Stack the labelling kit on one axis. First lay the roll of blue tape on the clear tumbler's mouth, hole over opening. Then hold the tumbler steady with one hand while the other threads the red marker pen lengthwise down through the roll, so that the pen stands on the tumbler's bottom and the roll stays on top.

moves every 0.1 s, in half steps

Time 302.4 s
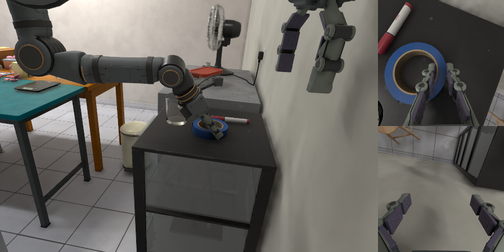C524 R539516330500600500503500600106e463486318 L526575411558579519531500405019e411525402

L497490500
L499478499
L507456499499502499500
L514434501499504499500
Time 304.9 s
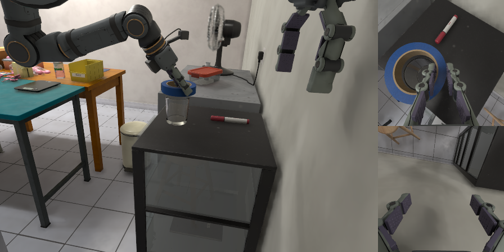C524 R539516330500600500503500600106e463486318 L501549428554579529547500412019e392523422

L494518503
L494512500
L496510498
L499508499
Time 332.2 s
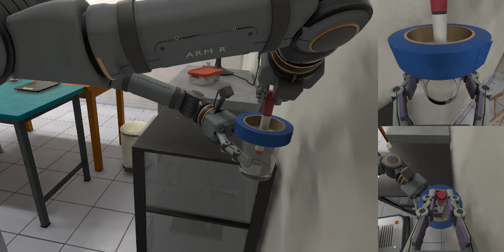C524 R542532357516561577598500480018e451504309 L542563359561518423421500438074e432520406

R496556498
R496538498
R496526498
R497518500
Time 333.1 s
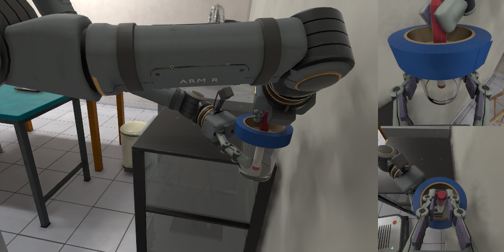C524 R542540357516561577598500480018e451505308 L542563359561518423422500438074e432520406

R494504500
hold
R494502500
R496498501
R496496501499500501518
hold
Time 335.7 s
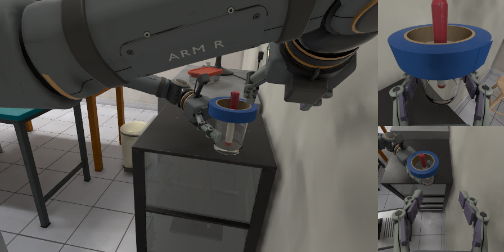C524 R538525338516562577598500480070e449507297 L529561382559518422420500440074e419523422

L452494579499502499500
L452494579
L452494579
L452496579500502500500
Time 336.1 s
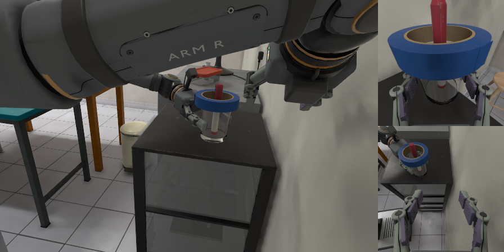C524 R538525338516562577598500480070e449507297 L522560396559517421420500440074e412521432

L454496577
L454498577
L453500576
L453500576
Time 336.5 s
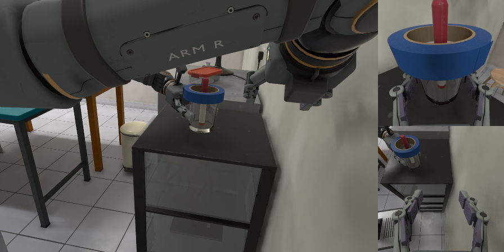C524 R538525338516562577598500480070e449507297 L514560409558518421419500441074e407517442

L453502576
L451504577
L451506577
L451510574500498500500
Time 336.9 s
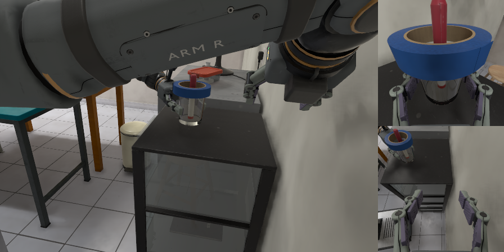C524 R538525338516562577598500480070e449507297 L506561423558518421419500441074e403512450

L454512572
L456518567499496499500
L460520560
L467522547500496500500
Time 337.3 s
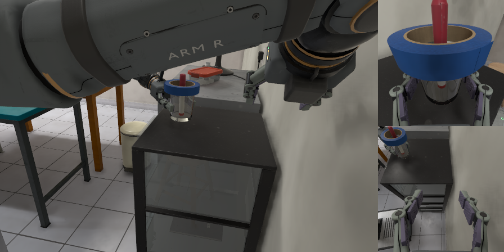C524 R538525338516562577598500480070e449507297 L499565435560517422420500439074e402509454

L476520530
L487520515
L493518504500498500500
L497516500
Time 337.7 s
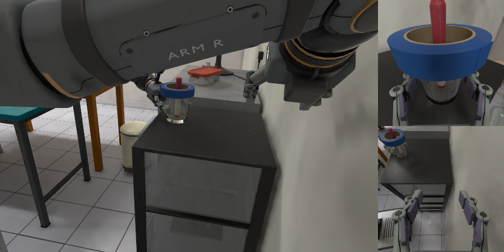C524 R538525338516562577598500480070e449507297 L496568439560517422421500439074e403510454

L496510498
hold
L497500497501500499515
L497500497500500500500
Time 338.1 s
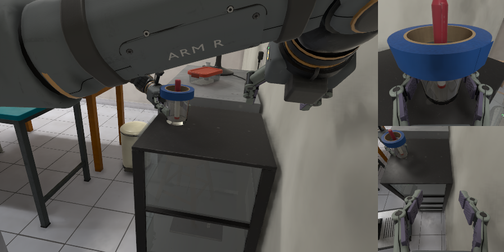C524 R538525338516562577598500480070e449507297 L496570439561517423421500438074e404510453

L499500499
hold
hold
hold
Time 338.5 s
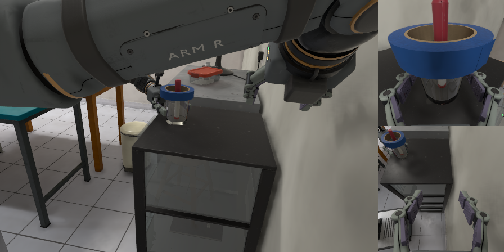C524 R538525338516562577598500480070e449507297 L496570439561517423421500438089e405510453

hold
hold
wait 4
L493496504500500500515
L485494513
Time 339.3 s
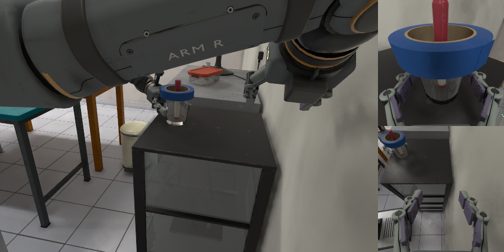C524 R538525338516562577598500480070e449507297 L496570440561517423421500438089e405510453

L472492531
L460490548
L446482563
L439476572
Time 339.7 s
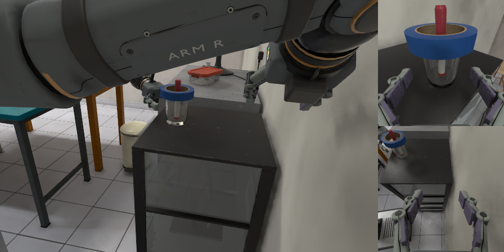C524 R538525338516562577598500480070e449507297 L489568448561517423421500438104e403507456

L442466570
L449462560
L463466542
R497498497 L475474526
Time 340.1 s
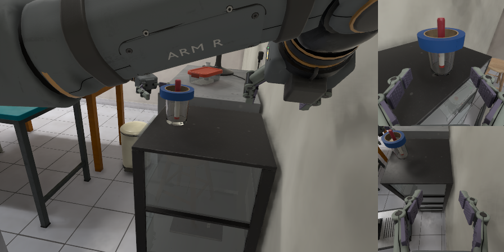C524 R538525338516562577598500480070e449507297 L481563458561518423421500438104e398501462

hold
L494490503
hold
hold
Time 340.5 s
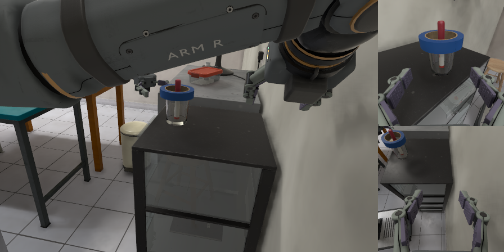C524 R538525338516562577598500480070e449507297 L480562459561517423421500438104e397499464

hold
L497498497
hold
hold
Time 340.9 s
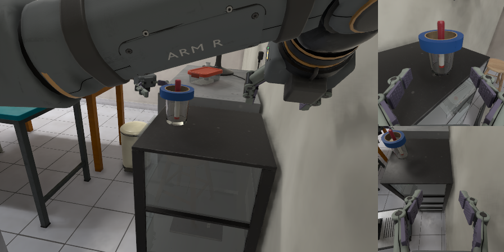C524 R538525338516562577598500480070e449507297 L480562459561517423421500438104e397500464

hold
hold
hold
hold
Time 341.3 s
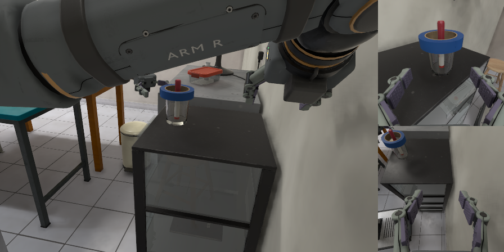C524 R538525338516562577598500480070e449507297 L480562459561517423421500438104e397500464

done
